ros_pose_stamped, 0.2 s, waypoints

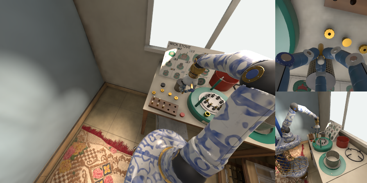R 516 -6 923, 0 0 -100, 41 91 0, 7, tips 0 -12 146, 10 6 146, -10 5 146. Base. Camera -4 173 1519, 55 18 -81, 32 -95 0
pose: {position: {x: 0.5155, y: -0.0063, z: 0.9229}, orientation: {x: -0.212, y: -0.977, z: 0.001, w: 0.002}}
gripper: {position: 0.0067}
thumb: {thumb_x: 0.0000, thumb_y: -0.0120, thumb_z: 0.1459}
index: {index_x: 0.0098, index_y: 0.0057, index_z: 0.1464}
middle: {middle_x: -0.0096, middle_y: 0.0048, middle_z: 0.1463}
base: {forward: 0.0000, left: 0.0000, turn_left: 0.000}

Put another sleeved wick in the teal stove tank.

pose: {position: {x: 0.5304, y: -0.0541, z: 0.9368}, orientation: {x: -0.212, y: -0.977, z: 0.006, w: -0.005}}
gripper: {position: 0.0000}
thumb: {thumb_x: 0.0000, thumb_y: -0.0025, thumb_z: 0.1411}
index: {index_x: -0.0034, index_y: -0.0017, index_z: 0.1382}
middle: {middle_x: 0.0036, middle_y: -0.0023, middle_z: 0.1382}
base: {forward: -0.0008, left: 0.0001, turn_left: 0.001}
